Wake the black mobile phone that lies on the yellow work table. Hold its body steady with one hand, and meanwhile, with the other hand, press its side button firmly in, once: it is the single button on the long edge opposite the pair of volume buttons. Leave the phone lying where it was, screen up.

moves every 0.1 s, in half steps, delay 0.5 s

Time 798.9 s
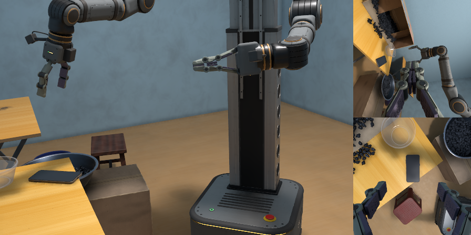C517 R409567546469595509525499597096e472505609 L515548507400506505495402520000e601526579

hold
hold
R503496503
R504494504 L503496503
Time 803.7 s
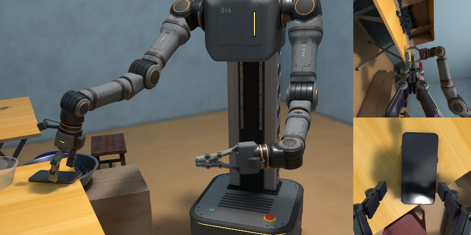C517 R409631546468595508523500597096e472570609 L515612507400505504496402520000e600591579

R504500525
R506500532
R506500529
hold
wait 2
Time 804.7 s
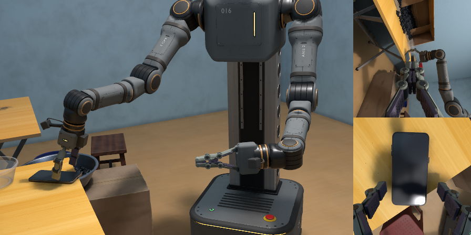C517 R410632551468594507523500597096e473576615 L515613507400505505496402521000e600591579

R501498501
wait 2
R501500501
R501504501
R501508501
R500510500499502501500
R500510500
R501510501
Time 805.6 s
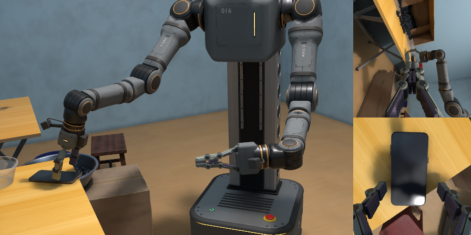C517 R410632551468595508523500597096e473576615 L515613507400505505496402521000e600591579

R502512504501500501500
R500512503
R501510501
R501510501
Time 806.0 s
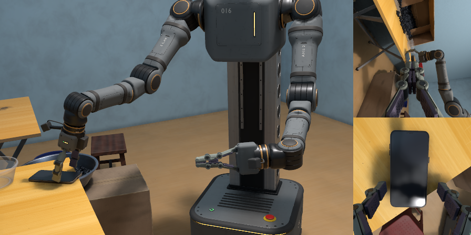C517 R410634551468594507524500597096e473576615 L515613507400505505496402521000e600591579

R503512503
R501498501
R501496501
hold
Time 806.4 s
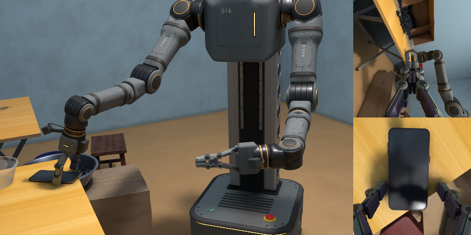C517 R410636551468594508524500597096e473576614 L515613507400505505496402521000e600591579

hold
hold
hold
R503490503
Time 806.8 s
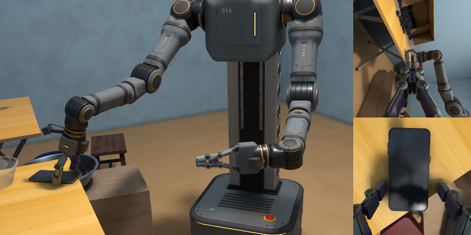C517 R409636551467594508524500597096e473575614 L515613508400505505496402521000e600591579

R503482503
R501482501
R501488501
hold
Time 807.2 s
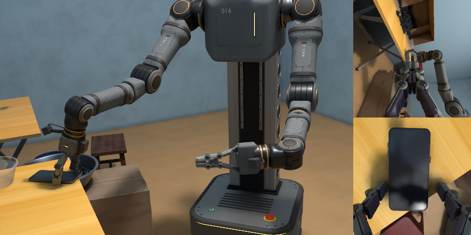C517 R409636551468594508524500597096e473575614 L515613507400505505496402521000e600591579

hold
R501498501500500500460
R501498501500500500460
R501496501500500500460
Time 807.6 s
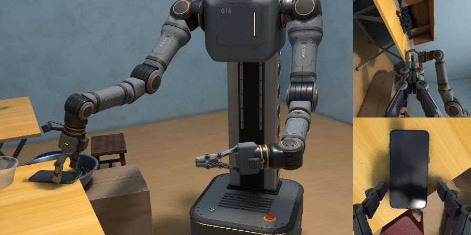C517 R410634551467594508524500597096e473576615 L515613507400505505496402521000e600591579

R501496501500500500461
hold
hold
R501496501
R500486503
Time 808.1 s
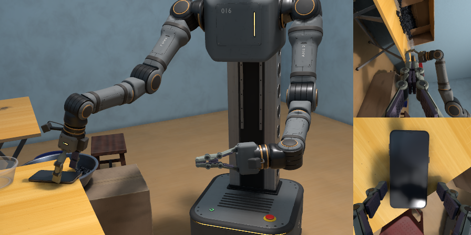C517 R410634551468594508524500597091e473576614 L515613507400505505496402521000e600591579

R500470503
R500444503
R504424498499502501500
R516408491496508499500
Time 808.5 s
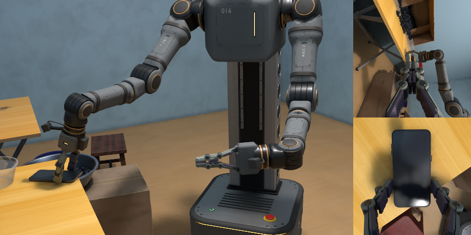C517 R410634551468594508524500597075e473575614 L515613507400505505496402521000e600591579

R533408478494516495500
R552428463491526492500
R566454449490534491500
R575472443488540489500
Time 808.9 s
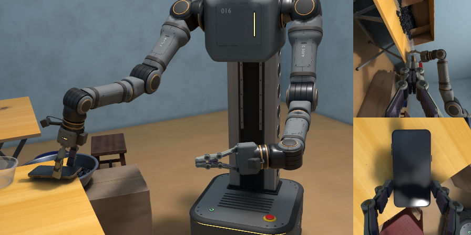C517 R410627551468594508524500597076e472576615 L514613507400505505496402521000e600591579

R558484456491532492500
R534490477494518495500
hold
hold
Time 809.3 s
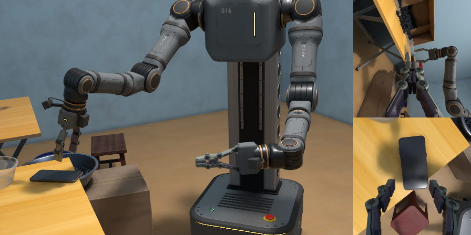C517 R417614546472596507537504593056e474573611 L515613507400505505496402521000e600591579

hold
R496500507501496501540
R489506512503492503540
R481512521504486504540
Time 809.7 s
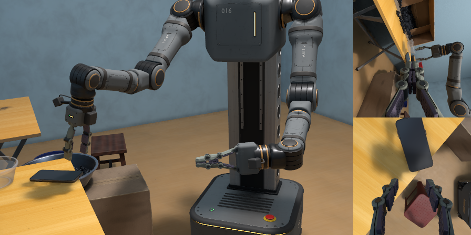C517 R424612540476597507550506587055e477571607 L515613507400505505496402520000e600591579

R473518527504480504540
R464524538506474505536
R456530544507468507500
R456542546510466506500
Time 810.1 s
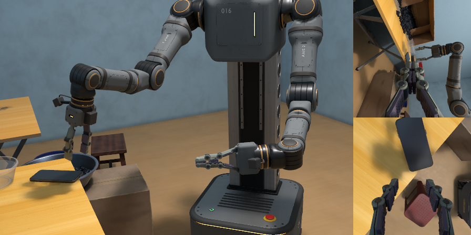C517 R423613541476597507548506588055e476571607 L515613507400505505496402520000e600591579

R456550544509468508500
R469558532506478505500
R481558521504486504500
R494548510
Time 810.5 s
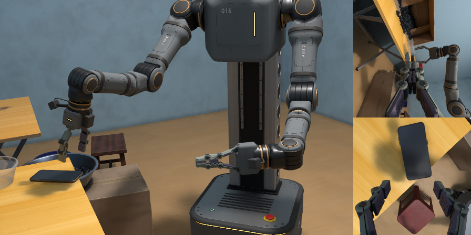C517 R419616545473596507537504593091e475573610 L515613507400505505496402520000e600591579

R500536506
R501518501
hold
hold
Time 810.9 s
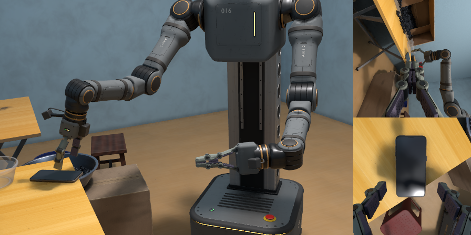C517 R412625552468595506521500598096e473577617 L515613507400505505496402521000e600591579

hold
hold
hold
R500504503
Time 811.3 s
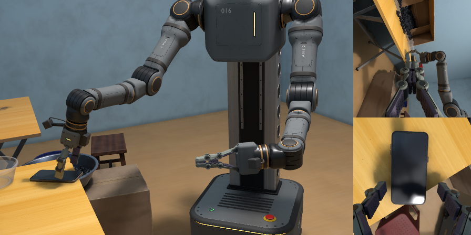C517 R411632552468594507519499598096e473578617 L515613507400505505496402521000e600591579

R500508503
R499512504499500499500
R500510503
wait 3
R500496500499502501460
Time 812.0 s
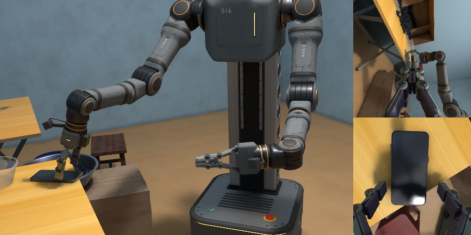C517 R411633552468594506519500598096e473578617 L515613507400505505496402521000e600591579

R499496501499502501460
R501498501500500500460
R501498501500500500466
hold
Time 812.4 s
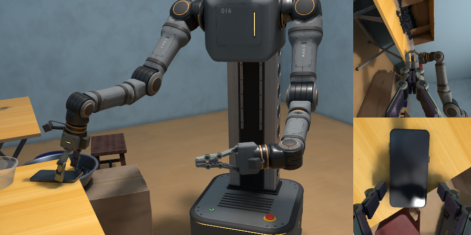C517 R411634553468595506519500598096e473578618 L515613507400505505496402521000e600591579

hold
R501496501
R501486501
R500470503
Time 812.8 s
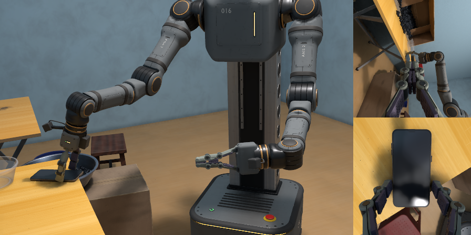C517 R410634552468595506519501598075e473578618 L515613507400505505496402521000e600591579

R500444503
R504424501
R518408489499508499500
R533406475496518496500
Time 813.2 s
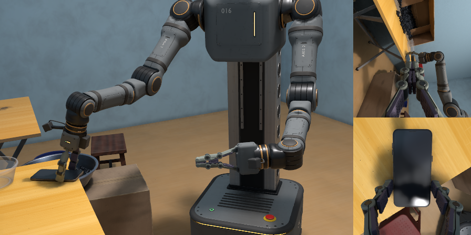C517 R411634552468595506519501598075e473578618 L515613507400505505496402521000e600591579

R550424459493528493500
R564450450490536491500
R573470442487540491500
R576478439485542490500
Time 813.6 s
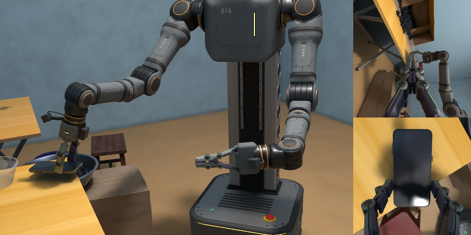C517 R411625553468595506520501598075e472578618 L515613507400505505496402521000e600591579

R576478439485542490500
R576478439485542490500
R576478439485542490500
R576480439485542490500
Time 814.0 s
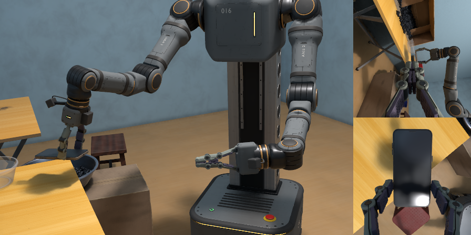C517 R419614546473596506536504593075e474575613 L515613507400505505496402520000e600591579

R576480439485542490500
R576478439485542490500
R576478439485542490500 L493496502
R574478440485542490500 L484494499500500503500
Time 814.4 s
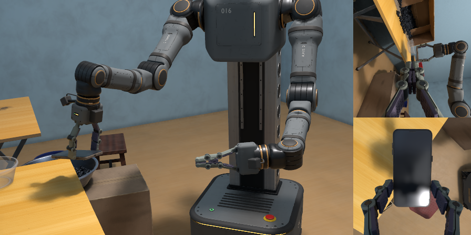C517 R432611535481598504559509580075e479571605 L515613507400505504496402520000e600591579

R573480439485542490500 L472492499
R574480440485542490500 L464492498499498504500
R573478439484542491500 L454490497499498504500
R574478440484542491500 L449488497500498506500
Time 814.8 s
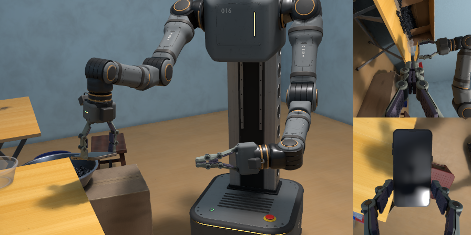C517 R445608524487599499578510561075e484567598 L515613507400505504496402520000e600591579

R574478440485542490500 L446486497
R573480442485540490500 L449488497499498504500
R566480447487538491500 L454490497499498504500
R558482453488532492500 L463490499
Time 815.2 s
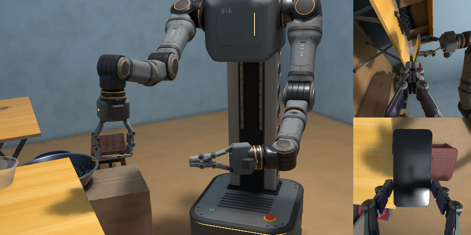C517 R458605513493600494592509539075e489562593 L510612507400503504498402521000e597590578

R545486465490526494500 L473492500
R535488475493518493500 L483494501
R519492488496512496500
L496496502
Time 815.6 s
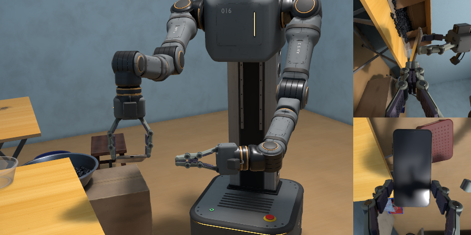C517 R470602502496599486599506514075e494556589 L500610506400500503501402521000e591587575

R503496503
hold
hold
hold
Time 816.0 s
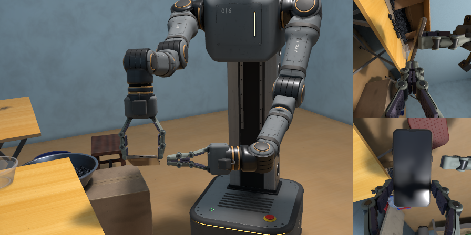C517 R478600496498598481600502498075e498552586 L496609505400499503502402521000e588584573

R502496504
hold
hold
R502496507
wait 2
R500496503
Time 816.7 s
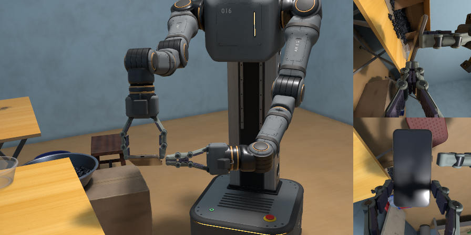C517 R478600495498598481600501497075e498551585 L495609505400499503501402521000e587584573

hold
L499496501500500503500
R502496504 L496496502
L490496502
L489498503
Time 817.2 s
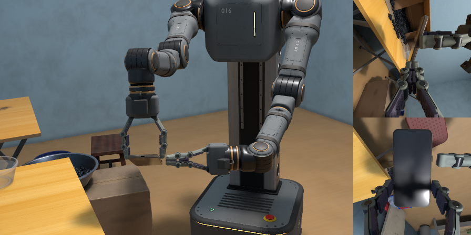C517 R478600496498598481600501497075e498552586 L495609505400499503501402521000e587584573

L487498502
L490498502
L490496502
L490496502
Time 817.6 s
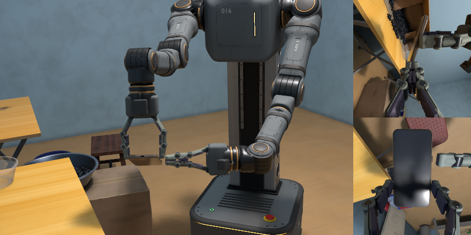C517 R478600495498598481600501497075e498551586 L494609505400498503503402520000e587583572

L489496503
L486496504
R502496504500500500500 L503496503
R504496504
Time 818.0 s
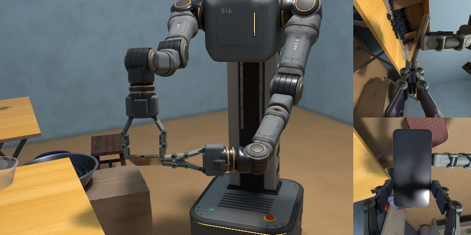C517 R478600495498598481600502497075e498551586 L492610505400498503503402521000e585582571

hold
hold
hold
hold
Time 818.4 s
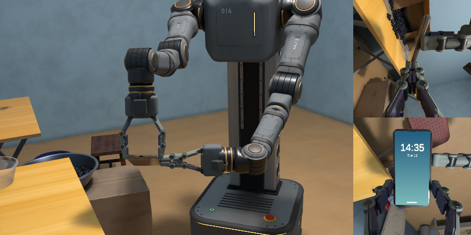C517 R477600495496598481600503497075e498552586 L491610505400498503503402521000e585581570

L514496502
L530496503
L547498502
L554498503
L541498502
hold
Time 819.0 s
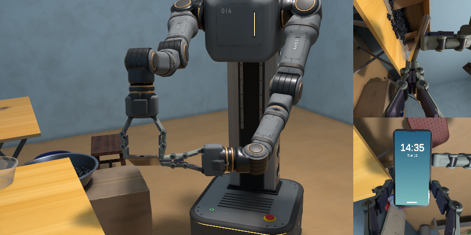C517 R478600495497598481600503497075e498552586 L492610505400498503503402521000e585581571

hold
hold
hold
hold
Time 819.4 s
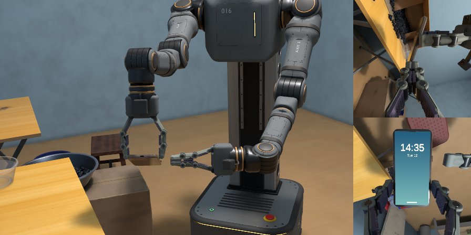C517 R478600495497598481600502497075e498552586 L499610505400498503502402521000e589585573

R490498515501492501500 L517496502500500500540
R476502527506484502500 L531496501500500500540
R457508542509476505500 L554498500500500500540
R446510551512470508500 L564498501500500500540
R437512559513464509500 L561500501500500500540
R433512563515458510500 L550500501500500500540
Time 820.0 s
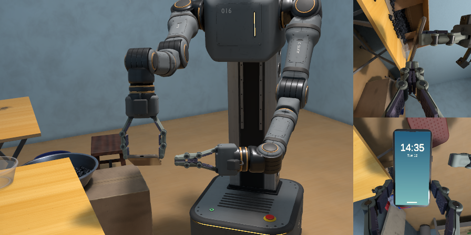C517 R478600495497598481600502497075e498552586 L501610505400498503503402521000e591586574

R427514567515456510500 L528498501499500501540
R427514567515456510500 L514498502499500501540
R427514567515458510500 L503496503500502500533
R427514567515458510500
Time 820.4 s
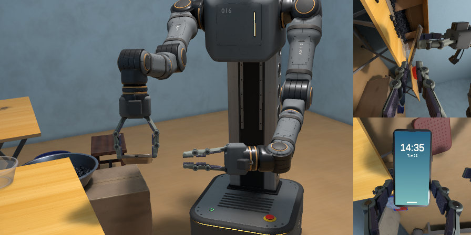C517 R472601501497599485599505509075e496555588 L508610505400498503502402520021e596588576

R427514567516458512500 L501496501500500500500
R427514567516458512500 L501498501
R427514567516458512500
R427514567515458510500
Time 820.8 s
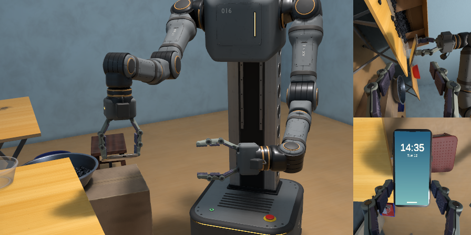C517 R458605513493599492592509538075e489563593 L515610505400498503502402521084e600590577

R427514567515456510500
R429514565515456510500
R429514565515456510500
R427514564513458512500
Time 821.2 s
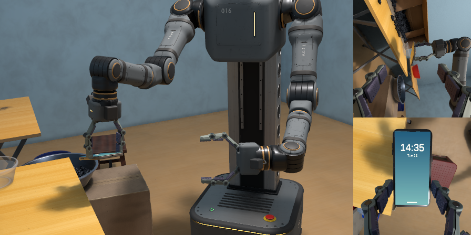C517 R447607522489599498580511558075e485566597 L515610505400498503502402521096e600590577

R426514565515458513500
R426516565515458513500
R429522565516458512500
R433536561515460510500
